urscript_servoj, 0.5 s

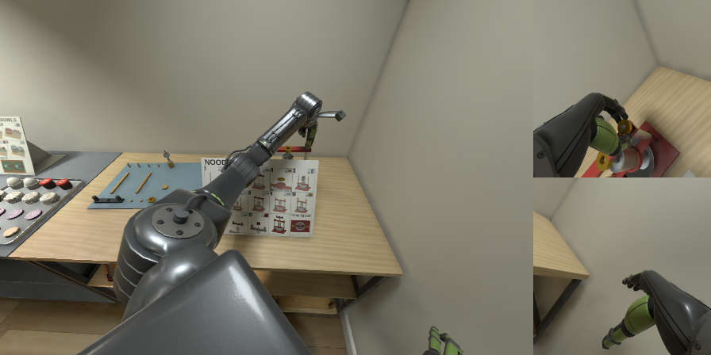R joints 26 47 -90 130 -47 -86 96, 368 -134 72, 58 0 -81, 81 -2 58, 96, tips 15 -12 123, 21 106 124, 4 106 125, -13 107 122, -28 104 102. L joints 57 40 -21 70 26 -87 31, 620 462 238, 0 -1 -100, -84 -55 1, 26, tips 15 -27 124, 24 -68 125, 6 -68 125, -10 -40 66, -21 -39 59. Torso joints 450. Base. Head 51 43. Camera 74 66 645, 46 57 -68, 78 -63 0
servoj([0.4615, 0.8143, -1.5744, 2.2611, -0.8144, -1.4983, 1.6739]) # right
rq_move(0) # right
set_thumb([0.015, -0.012, 0.123]) # right
set_index([0.021, 0.106, 0.124]) # right
set_middle([0.004, 0.106, 0.125]) # right
set_ring([-0.013, 0.107, 0.122]) # right
set_little([-0.028, 0.104, 0.102]) # right
servoj([0.9998, 0.6971, -0.3740, 1.2181, 0.4480, -1.5220, 0.5458]) # left
rq_move(186) # left
set_thumb([0.015, -0.027, 0.124]) # left
set_index([0.024, -0.068, 0.125]) # left
set_middle([0.006, -0.068, 0.125]) # left
set_ring([-0.010, -0.040, 0.066]) # left
set_little([-0.021, -0.039, 0.059]) # left
set_torso([0.450])
set_base([0.000, 0.000, 0.0000])
set_head([0.8951, 0.7423])

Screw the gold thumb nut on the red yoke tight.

servoj([0.4609, 0.8151, -1.5749, 2.2615, -0.8157, -1.4983, 1.6746]) # right
servoj([0.9911, 0.7296, -0.3369, 1.1913, 0.6159, -1.4450, 0.2513]) # left
rq_move(237) # left
set_thumb([0.016, -0.041, 0.120]) # left
set_index([0.023, -0.062, 0.124]) # left
set_middle([0.006, -0.061, 0.123]) # left
set_ring([-0.010, -0.040, 0.063]) # left
set_little([-0.021, -0.039, 0.057]) # left
set_head([0.8922, 0.7409])
